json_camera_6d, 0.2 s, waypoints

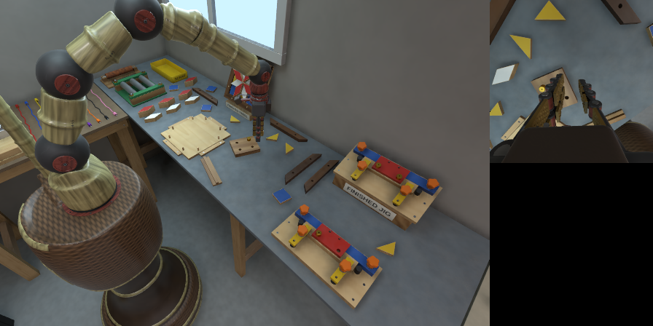R 56 -120 1096, 2 71 71, -4 71 -70, 28. Base. Camera 820, -1 -70 -71
{"arm": {"position": [0.056, -0.120, 1.096], "rotation": [0.999, 0.017, -0.041, -0.041, 0.708, -0.705], "gripper": 0.028}, "base": [0.000, 0.000, 0.000]}

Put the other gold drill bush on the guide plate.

{"arm": {"position": [0.035, -0.150, 1.134], "rotation": [0.999, 0.018, -0.040, -0.041, 0.713, -0.700], "gripper": 0.028}, "base": [0.000, 0.000, 0.000]}
